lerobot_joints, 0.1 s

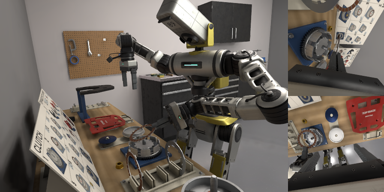R joints 143 50 -124 122 -58 82 -106, 342 -200 275, 0 1 -100, -25 -97 -1, 110. L joints 67 39 -109 136 -17 -66 1, 377 2 121, 75 -55 -37, 31 -19 93, 2. Torso joints 427. Base. Camera 881 531 416, -64 -74 -22, -75 66 -7
{"right_j1.pos": 143.0, "right_j2.pos": 50.1, "right_j3.pos": -124.3, "right_j4.pos": 121.9, "right_j5.pos": -58.2, "right_j6.pos": 82.2, "right_j7.pos": -105.8, "right_grip.pos": 100, "left_j1.pos": 66.7, "left_j2.pos": 39.0, "left_j3.pos": -109.2, "left_j4.pos": 136.5, "left_j5.pos": -17.5, "left_j6.pos": -66.1, "left_j7.pos": 1.3, "left_grip.pos": 2, "t1.pos": 426.6, "forward.pos": 0.0, "left.pos": 0.0, "turn_left.pos": 0.0}

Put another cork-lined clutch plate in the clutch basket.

{"right_j1.pos": 142.9, "right_j2.pos": 50.1, "right_j3.pos": -124.4, "right_j4.pos": 121.9, "right_j5.pos": -58.3, "right_j6.pos": 82.1, "right_j7.pos": -105.7, "right_grip.pos": 100, "left_j1.pos": 60.9, "left_j2.pos": 39.0, "left_j3.pos": -112.2, "left_j4.pos": 133.3, "left_j5.pos": -32.4, "left_j6.pos": -64.6, "left_j7.pos": 4.8, "left_grip.pos": 0, "t1.pos": 427.1, "forward.pos": 0.1, "left.pos": -0.1, "turn_left.pos": 0.0}
